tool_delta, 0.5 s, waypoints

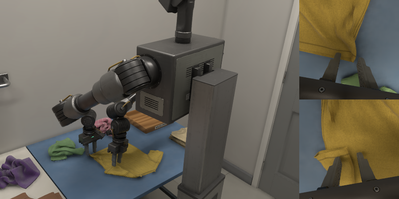R -135 923 1234, -9 99 -7, 54 11 84, 32. L -282 925 1320, 0 100 0, -72 0 -69, 34. Base. Camera 1755, 2 41 91, 100 -4 0

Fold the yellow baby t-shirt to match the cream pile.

R500499510501500499500 L501499509500500500500 B500500500
